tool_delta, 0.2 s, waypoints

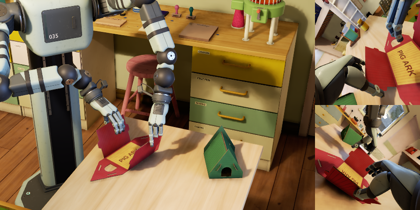R -142 947 1445, 23 97 -12, 68 -25 -69, 60, tips 13 3 104, 18 76 105, 3 75 105, -10 76 102. L -3 951 1397, 0 100 0, 19 0 98, 55, tips 12 7 104, 12 -86 105, 5 -37 62, -8 -34 55. Base. Camera 1046, 0 51 86, 100 -1 0

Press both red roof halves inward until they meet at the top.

R500512496491500506500t500500500i500500500m500500500r500500500 L510506497500500511499t500500500i500501500m500500500r500500500
